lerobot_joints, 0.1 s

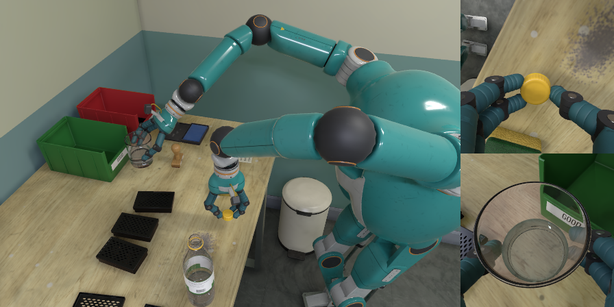R joints 114 56 -113 81 73 -22 141, 728 -177 106, 72 24 -66, 33 -94 2, 68, tips 0 -45 145, 12 40 146, -12 39 146. L joints 131 43 -121 93 -56 57 63, 496 86 68, 1 0 -100, 99 11 1, 22, tips 0 20 145, 12 -21 146, -12 -18 146. Torso joints 459. Camera 567 709 778, -10 -77 -63, -99 14 -1
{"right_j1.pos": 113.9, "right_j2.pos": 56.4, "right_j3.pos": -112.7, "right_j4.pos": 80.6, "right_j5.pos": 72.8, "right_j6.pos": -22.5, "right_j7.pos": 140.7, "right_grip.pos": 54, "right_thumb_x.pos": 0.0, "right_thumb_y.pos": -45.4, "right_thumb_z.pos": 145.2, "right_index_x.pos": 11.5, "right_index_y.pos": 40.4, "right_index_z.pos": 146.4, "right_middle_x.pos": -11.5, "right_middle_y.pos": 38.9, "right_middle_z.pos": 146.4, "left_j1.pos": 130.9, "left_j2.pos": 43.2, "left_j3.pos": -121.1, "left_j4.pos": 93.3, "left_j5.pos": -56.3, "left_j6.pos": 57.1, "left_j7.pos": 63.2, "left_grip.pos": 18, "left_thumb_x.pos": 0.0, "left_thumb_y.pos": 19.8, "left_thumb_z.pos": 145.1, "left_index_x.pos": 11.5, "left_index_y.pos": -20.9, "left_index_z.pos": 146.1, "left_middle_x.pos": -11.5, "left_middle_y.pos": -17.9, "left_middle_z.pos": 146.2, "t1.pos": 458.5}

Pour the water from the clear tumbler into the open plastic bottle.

{"right_j1.pos": 118.2, "right_j2.pos": 59.2, "right_j3.pos": -111.8, "right_j4.pos": 89.4, "right_j5.pos": 67.8, "right_j6.pos": -27.3, "right_j7.pos": 144.0, "right_grip.pos": 42, "right_thumb_x.pos": 0.0, "right_thumb_y.pos": -29.8, "right_thumb_z.pos": 143.4, "right_index_x.pos": 11.5, "right_index_y.pos": 27.8, "right_index_z.pos": 144.6, "right_middle_x.pos": -11.5, "right_middle_y.pos": 26.3, "right_middle_z.pos": 144.6, "left_j1.pos": 134.3, "left_j2.pos": 50.0, "left_j3.pos": -124.1, "left_j4.pos": 96.2, "left_j5.pos": -54.4, "left_j6.pos": 59.1, "left_j7.pos": 70.7, "left_grip.pos": 6, "left_thumb_x.pos": 0.0, "left_thumb_y.pos": 7.6, "left_thumb_z.pos": 140.8, "left_index_x.pos": 11.5, "left_index_y.pos": -11.1, "left_index_z.pos": 143.0, "left_middle_x.pos": -11.5, "left_middle_y.pos": -7.6, "left_middle_z.pos": 143.0, "t1.pos": 458.9}
